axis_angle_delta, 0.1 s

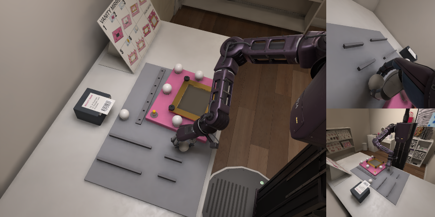R 411 43 40, 0 -1 -100, 95 30 0, 36, tips 12 12 104, 20 61 106, 5 62 105, -8 34 55, -18 33 50. Base. Camera 374 517 943, 15 -55 -82, -95 -32 4

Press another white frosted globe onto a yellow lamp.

position: 0.0 0.0 0.0; gripper: 1.8; thumb: 0.4 3.3 -1.0; index: -0.2 -1.3 -0.4; middle: -0.1 -1.3 -0.5; ring: 0.0 0.0 -0.3; little: 0.1 0.0 -0.2
base: 0.0 0.0 0.0
